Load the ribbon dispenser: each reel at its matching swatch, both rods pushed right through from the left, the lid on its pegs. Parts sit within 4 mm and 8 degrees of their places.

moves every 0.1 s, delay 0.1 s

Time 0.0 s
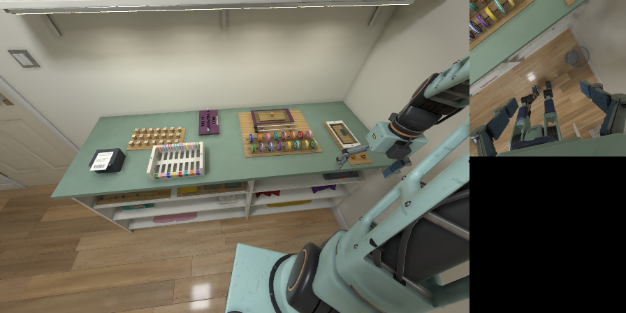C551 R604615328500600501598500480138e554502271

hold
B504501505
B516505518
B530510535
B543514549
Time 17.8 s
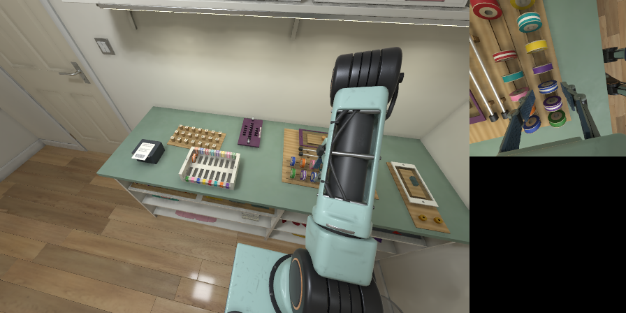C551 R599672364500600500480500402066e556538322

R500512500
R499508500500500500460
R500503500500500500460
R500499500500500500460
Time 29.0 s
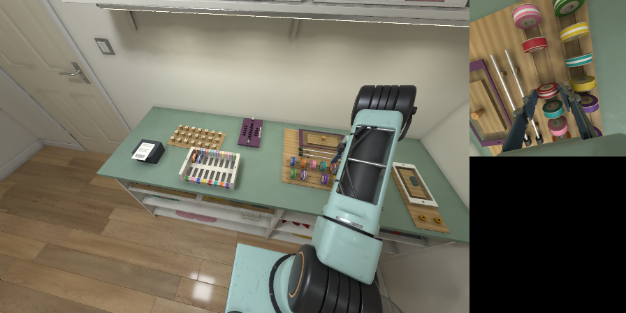C551 R629675378502599510480510403051e576552324

R500500500500500500490
R500500500500500500490
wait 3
R500485500
R499469500
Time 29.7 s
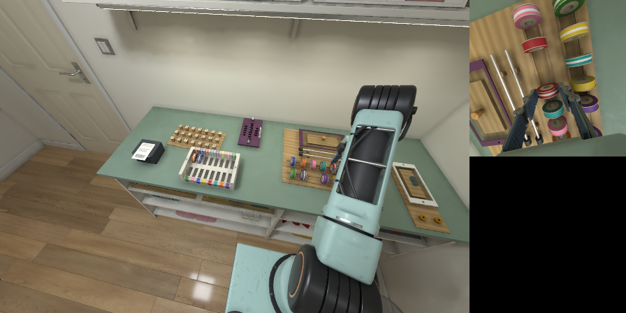C551 R629675377502599510480510403051e575551323

R492457500e484474493
R484456501
R469466502500500500500
R456478503501500500500
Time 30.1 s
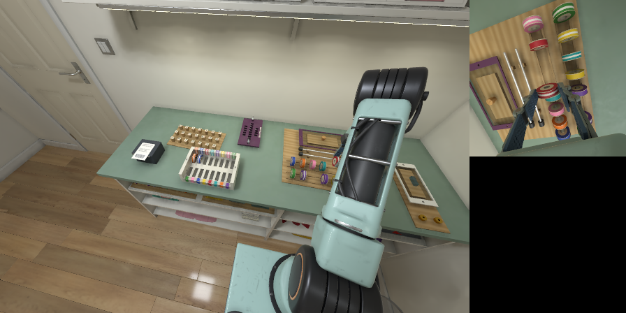C551 R624657378503599511480511403051e567538319

R450491503
R447497503501500500500
R448500503
R446500503501500501500
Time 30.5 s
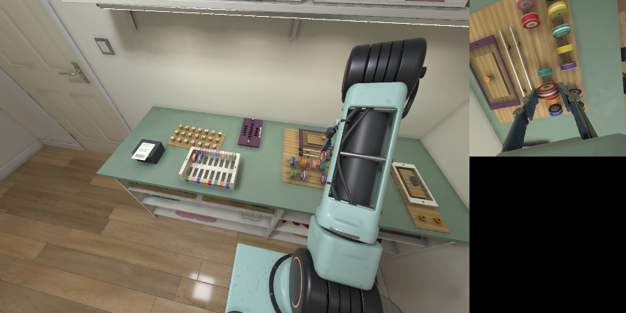C551 R601653379503599513480513403051e553529316

R446500503502499500500
R447500503
R448500503501500500500
R447500504502500501500
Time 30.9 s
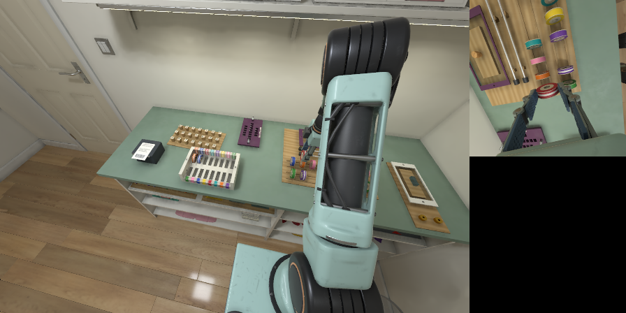C551 R578653380503599515481516403051e540525314

R447500503502500500500
R447500503502500500500
R446500503502499500500
R447500503502499500500
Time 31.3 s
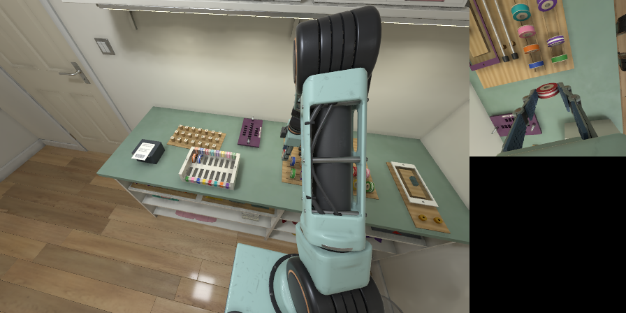C551 R554653381503598518481519404051e527522310

R448500503503500500500
R447500503503500500500
R447500503
R448500504502499500500
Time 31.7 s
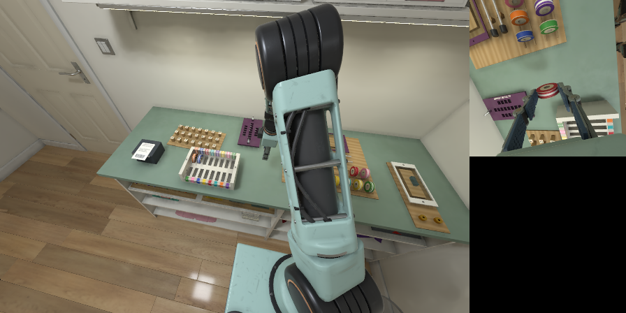C551 R531653382504597522481523404051e514523306

R447501503503499500500
R447501503
R447500504502500499500
R447500503502500499500
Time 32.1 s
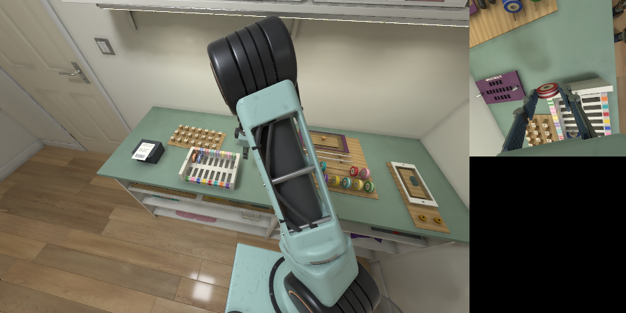C551 R507653383504597525482525405051e499526302

R447500503503500500500
R448500503503499500500
R447501503502499500500
R448502504502500500500
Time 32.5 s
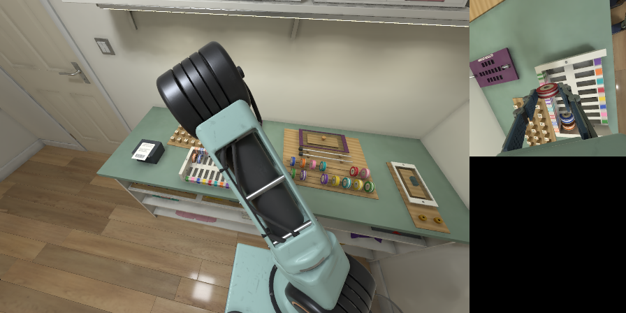C551 R484653384504596528483529406051e486532296

R450503503502500500500
R456504503
R466504502
R476504502501500501500
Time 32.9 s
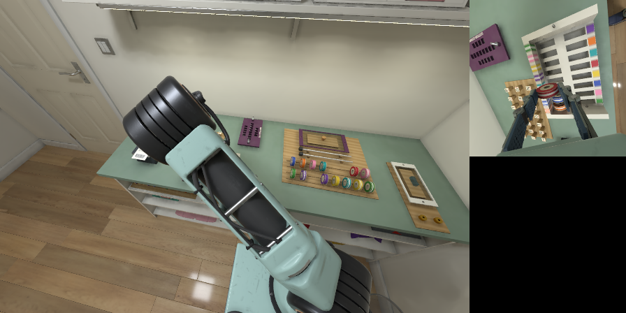C551 R463655385505595530483530406051e476540293

R487502501
hold
hold
hold
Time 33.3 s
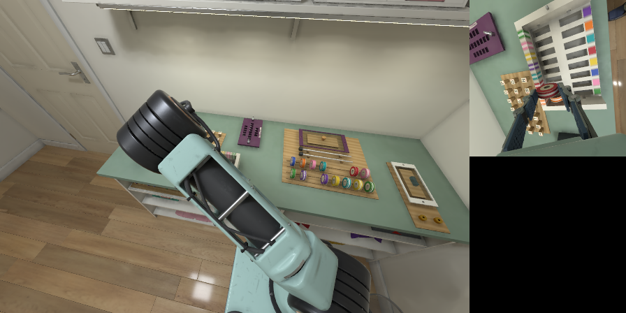C551 R458655385504595531482531407051e475542293

R500508500
R500516500500500499500
R500523501
R499524500
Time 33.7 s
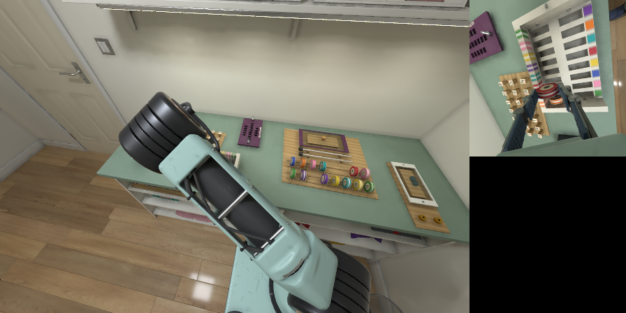C551 R458660385505595531483531407051e474546294

R500520500
R500515500
R500512500
R500510500
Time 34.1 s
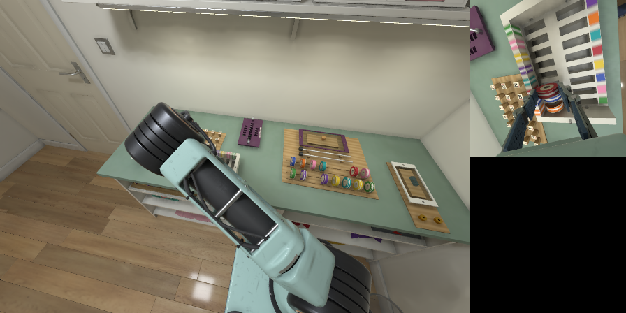C551 R458669385505595531483531407051e472550297

R500509500
R500508501
R500506501
R500504501500500500510
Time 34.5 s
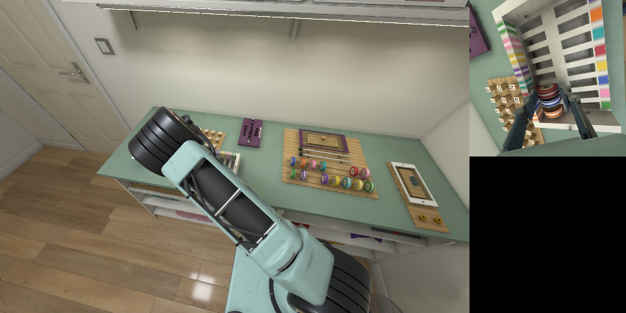C551 R458672386505595531483531407051e472552298

R500502500500500500506
R501500500
hold
hold
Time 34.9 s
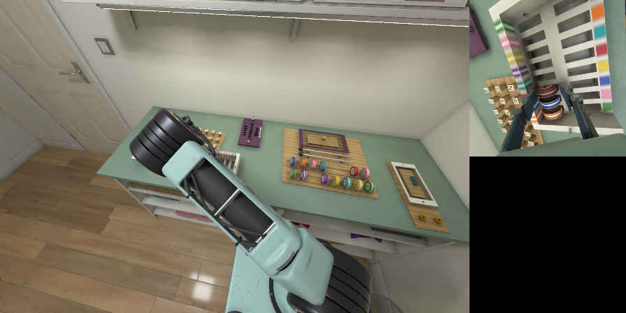C551 R458673386505595531483531407057e472552298

hold
hold
R500500500
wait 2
R500485500
R501469500500500500509
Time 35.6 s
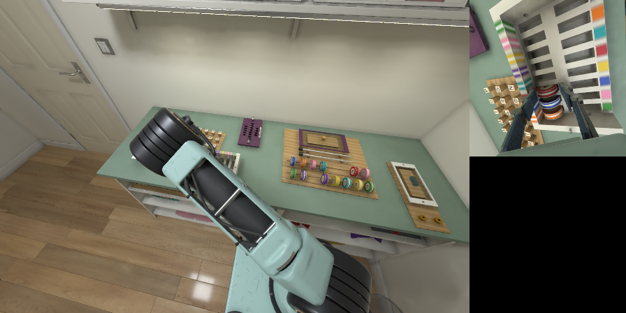C551 R458671385505595531483531407057e473551297

R507458499
R517459497499500500500
R532471495498500500500
R546487491
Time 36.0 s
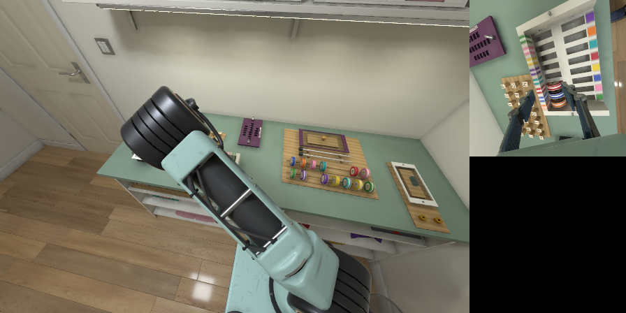C551 R466654385505595530483530406066e479538294

R552496490498500500500
R551499490497500500500
R552500491497501500500
R552501491497501500500
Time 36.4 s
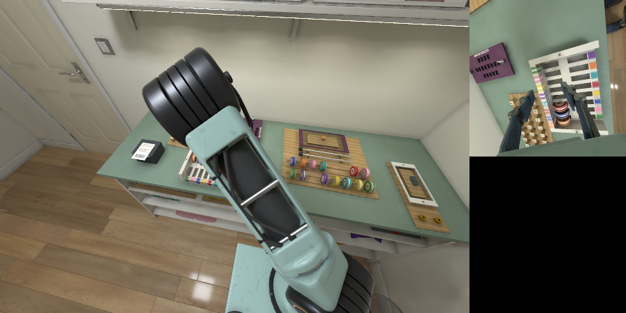C551 R489654380504596527482527405066e491528296

R552501490497500500500
R552501490497500500500
R552500491497501501500
R552500490497501501500
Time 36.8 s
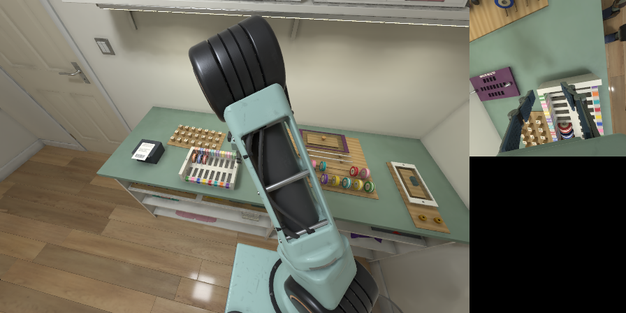C551 R512654377504597523482524405066e505522301

R553500490497500500500
R552500490497500500500
R551501491497500500500
R551501491497501500500
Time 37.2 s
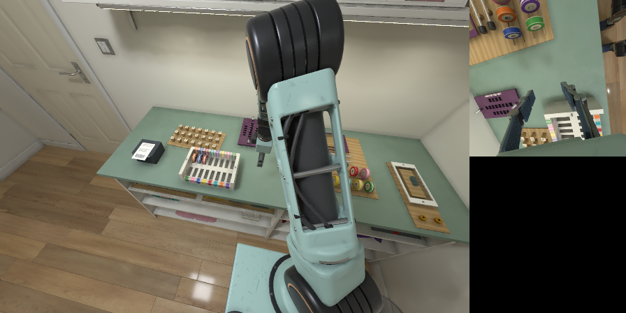C551 R535654373503598520482520404066e519519304

R553501490497501500500
R553500490497500501500
R552500491497500501500
R552500491497501500500
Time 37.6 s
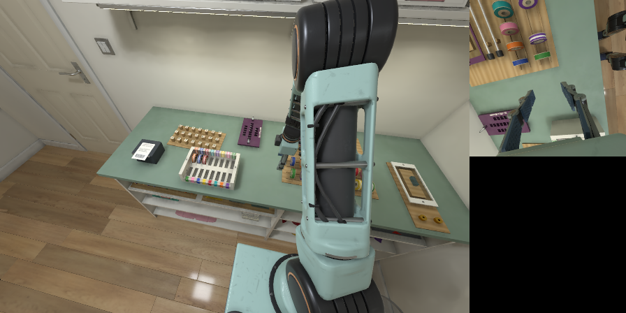C551 R558654369502599515481515403066e533519307

R552501490497501500500
R551501491497500500500
R553501491497500500500
R552501491498501500500
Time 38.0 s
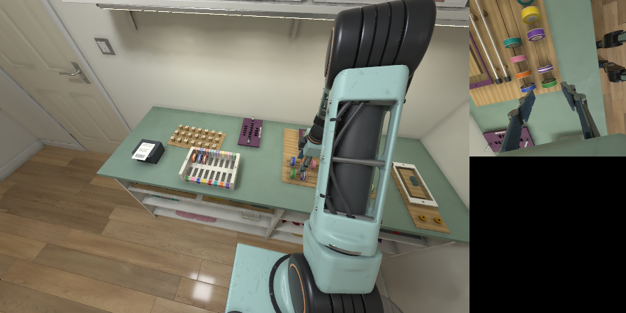C551 R581654365502599511480511403066e545521309

R552501490498501500500
R552501490498500500500
R553501491498500500500
R552504491498501500500
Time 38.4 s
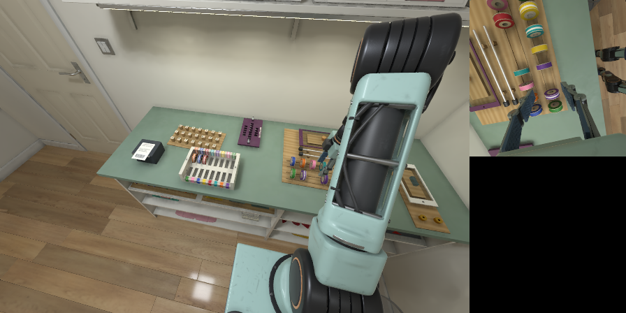C551 R605655361501600508480508402066e558525311

R552508491498501500500
R549512491498500500500
R547515491498500500500
R542517492
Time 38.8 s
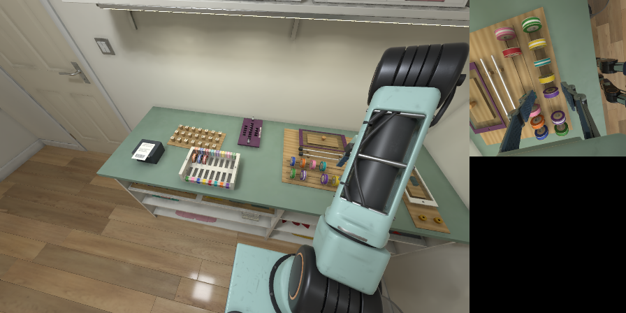C551 R627660358500600504479504402066e572535314

R533516494
R522512496500500499500
R512507498
hold
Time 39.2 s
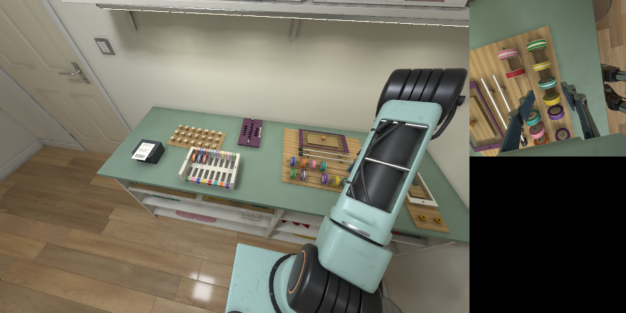C551 R637665356500600503479503402066e579541315

hold
hold
hold
R501509500
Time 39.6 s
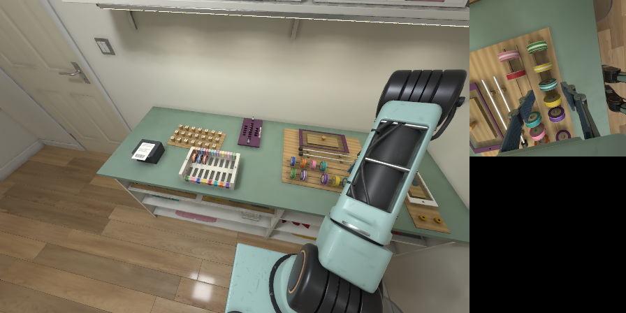C551 R637665356501600504479504402066e579541315

R501519500
R501522500
R500519501500499500500
R500513501
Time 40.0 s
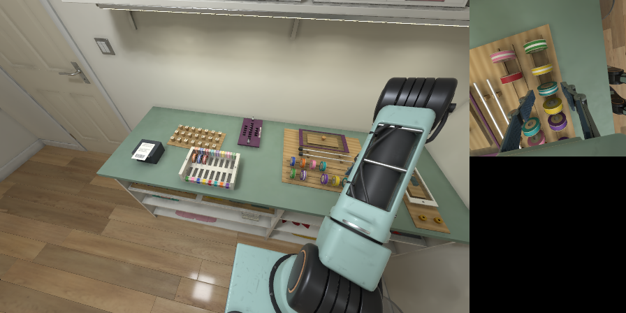C551 R638673356501600503480503402066e582546317

R500508500500500500460
R500502500500500500460
R500499500500500500460
R500499500500500500460
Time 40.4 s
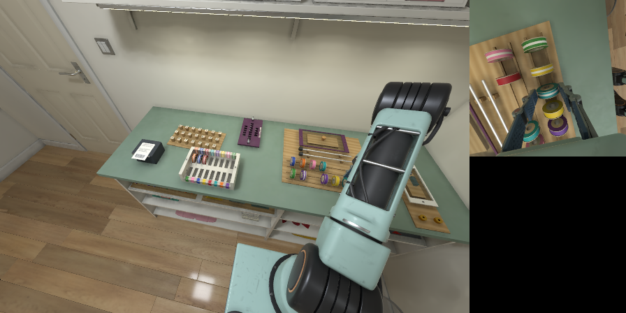C551 R638675356501600503480503402052e582548318

R500500500500500500490
R500500500500500500490
R500500500500500500490
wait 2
R500484500
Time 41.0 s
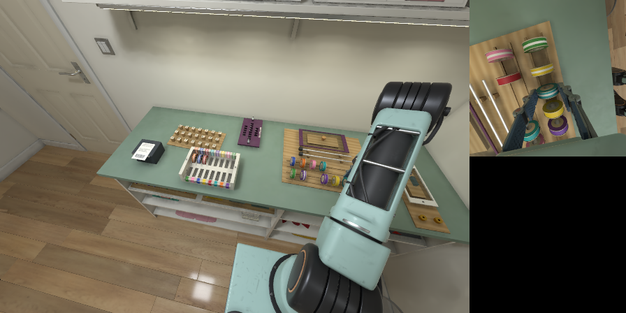C551 R638675356501600503480503402051e582548318

R499468500
R492456501e482473493
R482456503500500500500e476471493
R468466506e471471493
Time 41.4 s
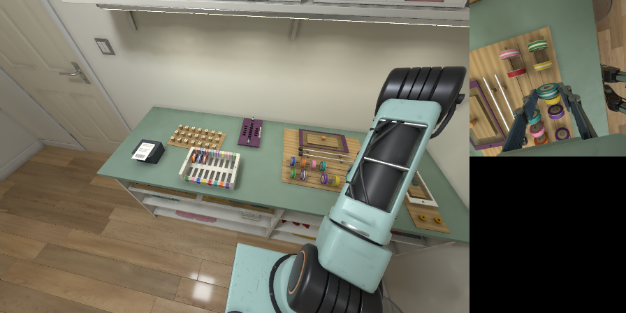C551 R634659357501600504480504402051e575537314

R455479508501500500500e468475494
R449491510
R447497510502500500500
R446500509502500500500
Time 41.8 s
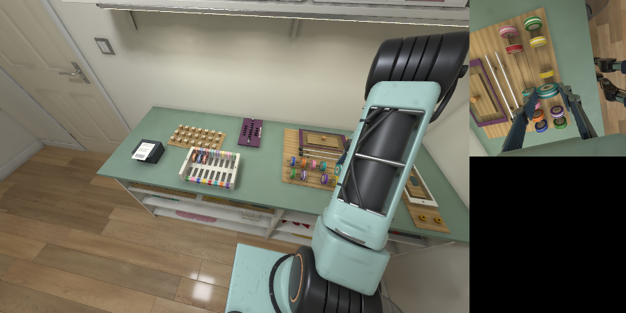C551 R613653360502600507480507402051e561527312

R447500509502500500500
R446500510502499500500
R447500510502499500500
R446500509503500500500
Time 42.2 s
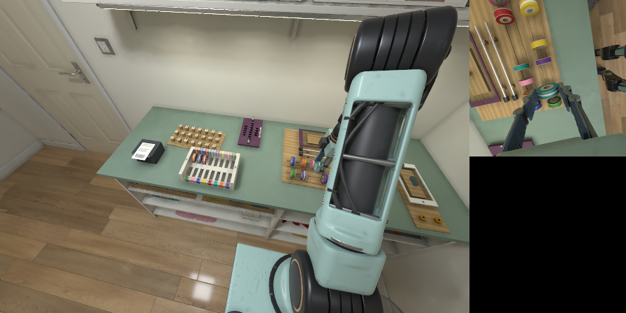C551 R589653364502599510481510402051e548521309

R447500509503500500500
R447500509503500500500
R447500510503500500500
R446500510503499500500
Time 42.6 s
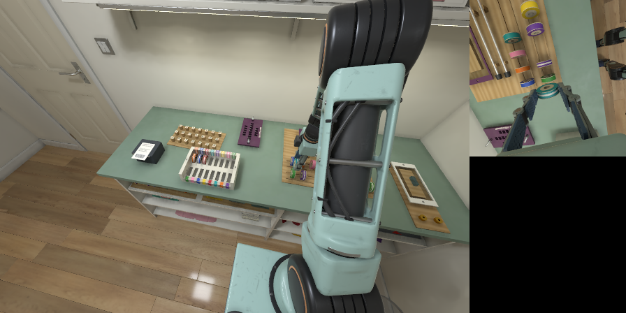C551 R565653368503599515480515403051e536518306

R447500509503499500500
R448500509503500500500
R447500509503500500500
R447500510503499500500
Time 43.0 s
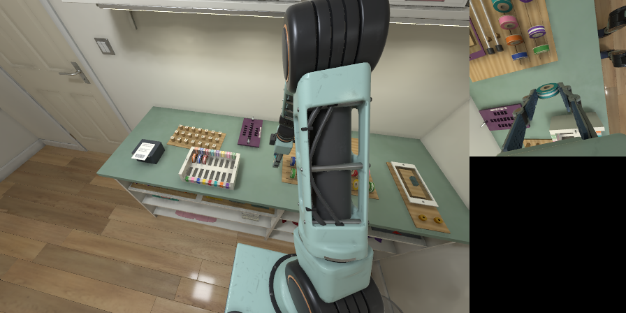C551 R542653371503598519481519404051e523518304

R447500510503499500500
R448500510503500500500
R446500510503500500500
R447501509503499499500
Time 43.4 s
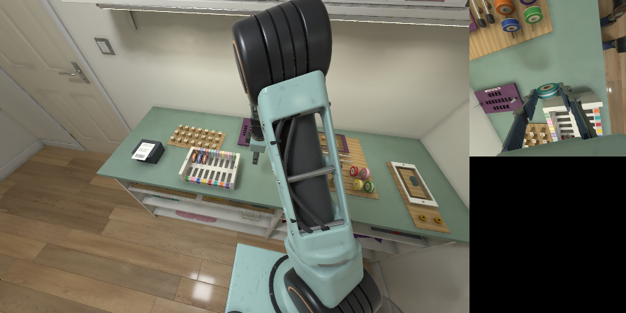C551 R518653375503597523481523405051e509521301

R447500509503499499500
R447500510503500500500
R446501510503500500500
R446501510503500500500
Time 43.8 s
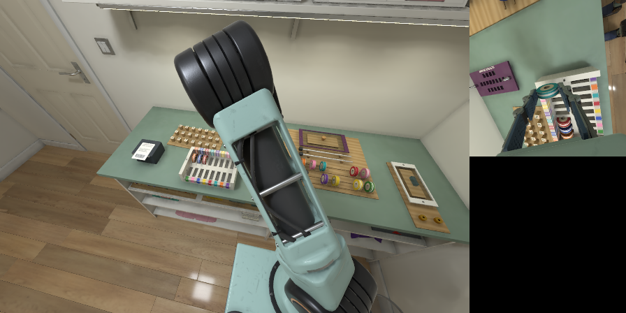C551 R494653379504596527482527405051e494526297

R447501509503499500500
R450503509503499500500
R455505508
R465504507
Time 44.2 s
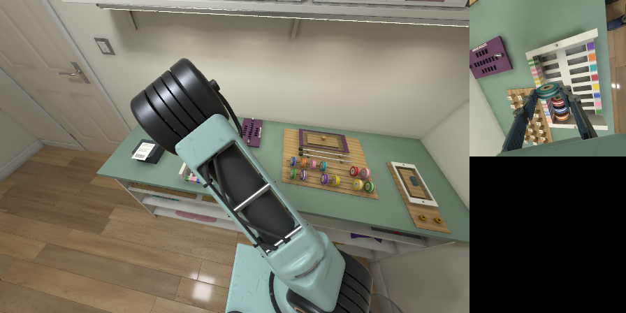C551 R472654383505595530483530406051e481535293

R475504505501500501500
R487502502
R496501501501500500500
hold
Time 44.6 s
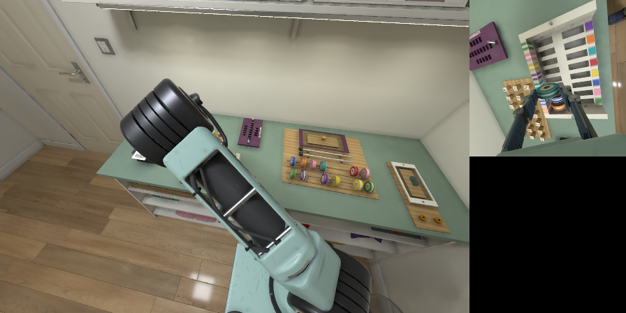C551 R465656384504595531483531407051e478538293

hold
R500507500
R500516500
R500523500
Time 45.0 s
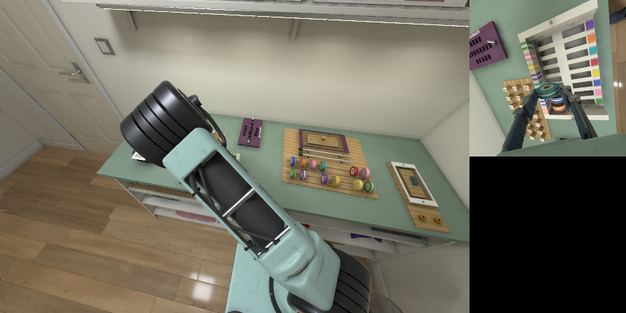C551 R465659384505595531482531407051e477540294

R500524500
R500520500
R500516500
R500512500
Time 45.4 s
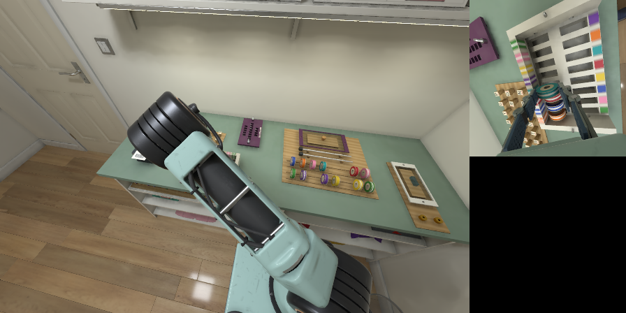C551 R465668384505595531483531407051e476545297

R501511500
R500509501
R500507501
R501506501
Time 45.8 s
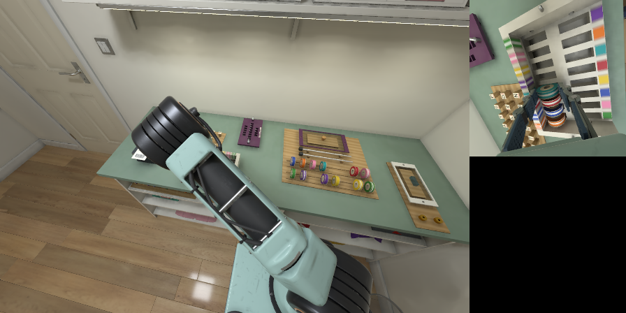C551 R465672384505595531483531407051e475548298

R500504500500500500510
R500502500500500500506
R499500500
R500499501
